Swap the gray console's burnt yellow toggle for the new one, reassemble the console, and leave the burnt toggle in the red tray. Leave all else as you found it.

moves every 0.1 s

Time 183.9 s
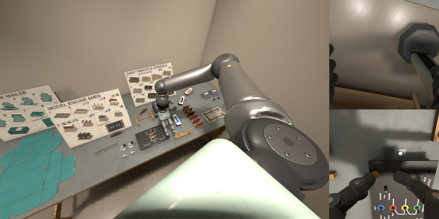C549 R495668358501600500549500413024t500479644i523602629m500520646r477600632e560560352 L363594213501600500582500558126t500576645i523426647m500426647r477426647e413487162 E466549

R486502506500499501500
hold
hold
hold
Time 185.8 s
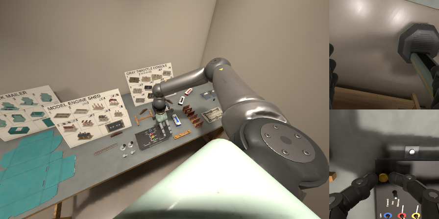C549 R492675360500600500550500413013t500482644i523601630m500513644r477598633e554564352 L363594213501600500582500558126t500576645i523426647m500426647r477426647e412487162 E466549

Rt500498501i500501499m500505502r500504496
Rt500501501m500501502
Rt500499501m500501501
Rt500505498i500497502m500491497r500498502
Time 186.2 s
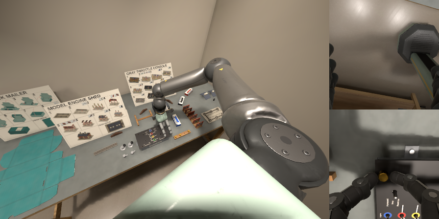C549 R492675360500600500550500413015t500483645i523602629m500515646r477602629e554564352 L363594213501600500582500558126t500576645i523426647m500426647r477426647e412487162 E466549

Rt500511496i500494505m500483493r500494505
Rt500512495i500494505m500483492
Ri500494505m500485493r500494505
Ri500494505r500494505
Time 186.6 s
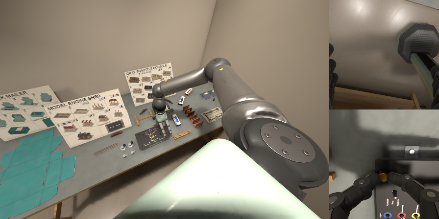C549 R492675360500600500550500413008t500485644i523596635m500511645r477596634e554564352 L363594213501600500582500558126t500576645i523426647m500426647r477426647e412487162 E466549

Ri500493505m500485494r500493505
Ri500493504r500493505
Ri500494504r500493504
Ri500494504r500493504
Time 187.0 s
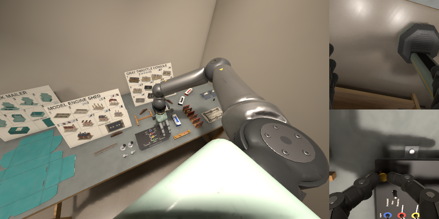C549 R492675360500600500550500413008t500485644i523588640m500511645r477588640e554564352 L363594213501600500582500558126t500576645i523426647m500426647r477426647e412487162 E466549

R501499500501486500500i500493504e495495501
R501499500500463500500i500496502r500494503
R501499500500447499500
R501499500500442499500i500498501m500484493r500495502
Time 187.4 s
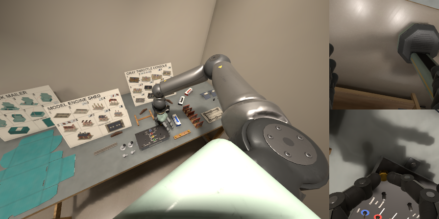C549 R492674360500600501589500455007t500486643i523583643m500511645r477581644e552561353 L363594213501600500582500558126t500576645i523426647m500426647r477426647e412487162 E466549

R501500500499442499500e491488501 Le498499502
R501500500499442499500t500505499i500498501m500490496e494493500 Le498498502
R501500500499442500500t500501500i500502499m500495498r500504498
R501501499499442500500i500506496r500508496e499501500
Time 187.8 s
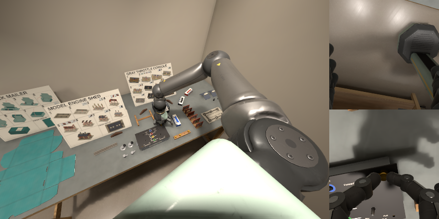C549 R492675360500600500591500541007t500486643i523582644m500511645r477581644e550558353 L363594213501600500582500558126t500576645i523426647m500426647r477426647e412487162 E466549

R501501499500454499500i500503498m500498499r500504498e501505500 Le498499501
R501501499500478500500t500501500i500498501m500499500r500497502
R501501499500507500500t500500499m500499500
R501501499500537500500t500499500m500501500r500495502
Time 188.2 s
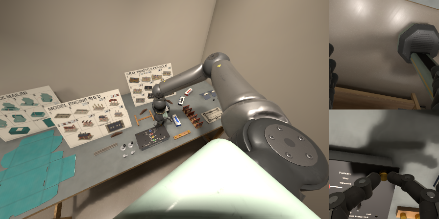C549 R492675360500600500583500555008t500486643i523582643m500512645r477581644e551559353 L363595213501600500582500558126t500576645i523426647m500426647r477426647e412488162 E466549

R501501499500555501500
R501501498501559501500r500499500
R501501498501559501500i500520486m500495499r500523486e504511499
R501500498500559501500t500503499i500516490m500491497r500519489
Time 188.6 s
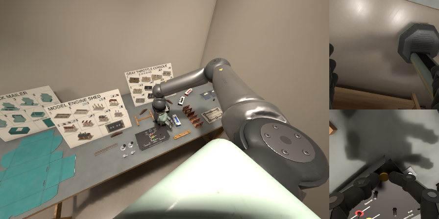C549 R492675360500600500598500481011t500485643i523584642m500514646r477582643e553564352 L363595213501600500582500558126t500576645i523426647m500426647r477426647e412488162 E466549

R501499499500545500500i500510494m500490497r500511493
R501500500500523500500t500505499i500497502m500490497r500498501
R500500500500492500500t500506498m500490496r500494504
R501499500500463500500t500507498i500495503m500489496r500494504
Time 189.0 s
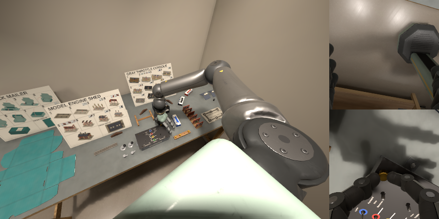C549 R492675360500600500590500456008t500486643i523591638m500511646r477592637e554566352 L363595213501600500582500558126t500576645i523426647m500426647r477426647e412488162 E466549

R501500500500446500500t500508497i500494504m500487494r500494504e492488502
R501500500500442499500t500509497i500493504m500486494r500493504
R501499500500442499500t500510496i500493504m500484493r500493504
R501500500499442499500i500494503r500493504
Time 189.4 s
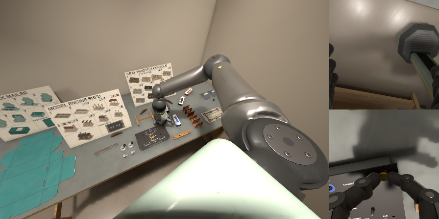C549 R492675360500600501591500541007t500486643i523584642m500511645r477584642e552561353 L363594213501600500582500558126t500576645i523426647m500426647r477426647e412488162 E466549

R501500500499455500500t500505498i500499500m500492497r500499501
R501499500500479500500t500499500i500504498m500500501r500504498
R501500499500505500500m500501500
R500500499500531500500t500499500
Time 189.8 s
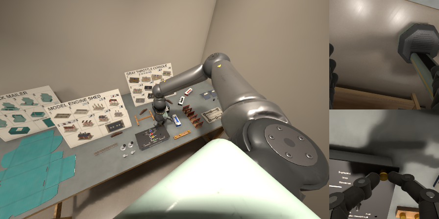C549 R492675360500600500583500556010t500485644i523587641m500513646r477586641e551560353 L363594213501600500582500558126t500576645i523426647m500426647r477426647e412488162 E466549

R500500499500546501500t500499500m500501499
R501500499501550501500e504508499
R501500499501551501500m500499499
R501500499501550501500
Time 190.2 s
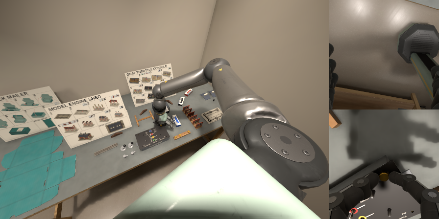C549 R492676360500600500599500484012t500484644i523588640m500514646r477587641e553564352 L363596213501600500582500558126t500576645i523426647m500426647r477426647e411488162 E466549

R501500499500550500500t500501501i500515489m500502501r500516488
R500499499500550500500t500499500m500499500
R500500499501539500500t500504499i500509493m500492498r500510493e499504500
R501500499501519500500t500509497i500499501m500484494r500496503
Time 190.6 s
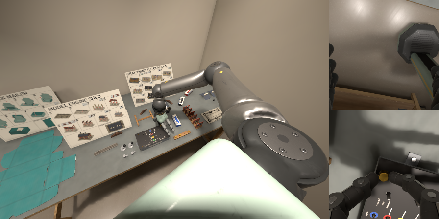C549 R492676360501600500570500429011t500484644i523600632m500512646r477601631e554567352 L363595213501600500582500558126t500576645i523426647m500426647r477426647e412487162 E466549

R501499499500493500500t500511496i500494505m500483493r500494505
R501498500499468500500t500512496i500494505m500484493r500494505
R501499500499454500500i500494505r500493505
R501499500500450500500i500494504
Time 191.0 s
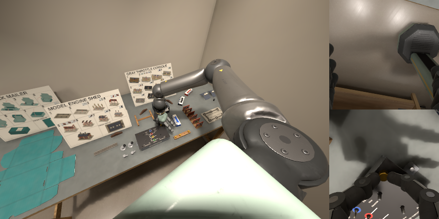C549 R492675360500600500593500462008t500486644i523594636m500511645r477594636e554565352 L363594213501600500582500558126t500576645i523426647m500426647r477426647e412487162 E466549

R501499500500450500500i500495503m500484493
R501499500500450499500i500497502r500495503
R501499500500450499500r500494503e493489501
R501499500499450499500
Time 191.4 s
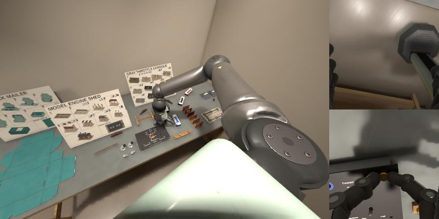C549 R492675360500600500590500544008t500486644i523586642m500511646r477586642e552562353 L363595213501600500582500558126t500576645i523426647m500426647r477426647e412488162 E466549

R501499500499460500500t500505498i500502499m500491497r500499501
R501499500500481500500t500500499i500501500m500499500r500504498
R501499499501508500500t500499500m500501500
R500499499500537501500
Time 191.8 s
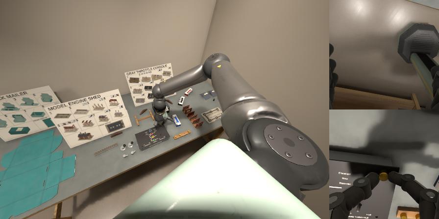C549 R492675360500600501584500554011t500484644i523586642m500513646r477588640e551560353 L363595213501600500582500558126t500576645i523426647m500426647r477426647e412488162 E466549

R500500499500554501500t500499500m500501499e505510499
R501500499501558501500m500501499r500502499
R501499499501559500500i500502499
R501500498500559501500t500499500e503509499
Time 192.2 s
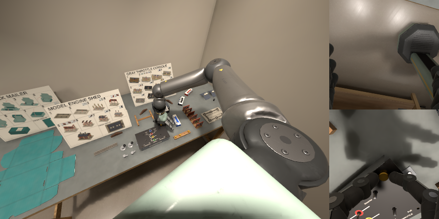C549 R492675360500600500595500470013t500484644i523586642m500514645r477590639e554565352 L363595213501600500582500558126t500576645i523426647m500426647r477426647e412488162 E466549

R500500499501558501500t500502501i500517487m500498501r500513490
R500499500501558501500t500501501
R501500500500545500500t500499501m500497501
R501500499500522500500t500498500m500496500
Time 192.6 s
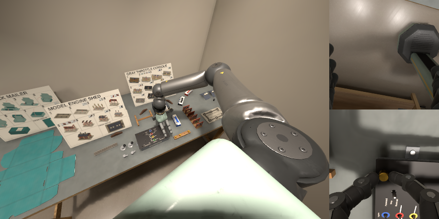C549 R492675360500600500551500414012t500483645i523601630m500513647r477602630e555569352 L363594213501600500582500558126t500576645i523426647m500426647r477426647e412488162 E466549

R501499499500492500500t500503499m500497499
R501499500500463500500t500509497i500499501m500490496r500498501
R501499500500446500500t500513495i500495504m500484492r500495505e494488502
R501500499500442499500t500513495i500492506m500481491r500494505
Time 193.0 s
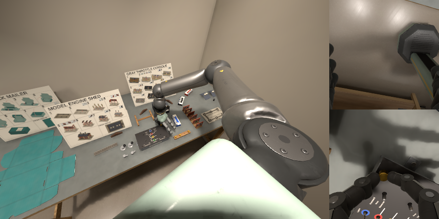C549 R492675360500600500584500445009t500485645i523601631m500512646r477600631e554566352 L363595213501600500582500558126t500576645i523426647m500426647r477426647e412488162 E466549

R501499500499442499500i500493506r500494505
R501499500499442499500i500494505r500494505
R501499500500441500500i500493505r500493505
R501499500500441500500r500493505
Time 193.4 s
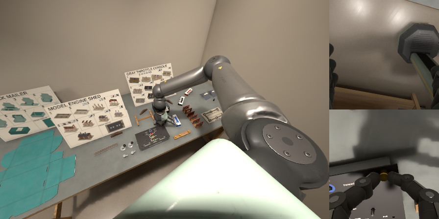C549 R492675360500600500591500541008t500486644i523591639m500511646r477592638e552562352 L363595213501600500582500558126t500576645i523426647m500426647r477426647e412488162 E466549

R501499500500455499500
R501499500500478499500i500496502r500495503
R501499500500495500500i500495503
hold
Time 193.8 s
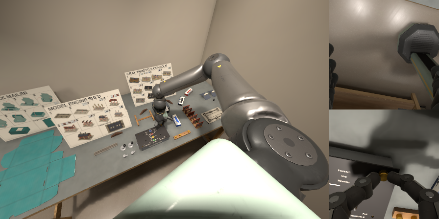C549 R492675360500600501575499567008t500486644i523586641m500511646r477587641e551560353 L363595213501600500582500558126t500576645i523426647m500426647r477426647e412488162 E466549

Ri500495503r500497502
Rt500506498i500499500m500490496r500499501
R501499499500500500500t500501500i500502499m500500501r500501500
R501499499500513500500t500499500m500501500e499501500
R500499499500537501500r500501499
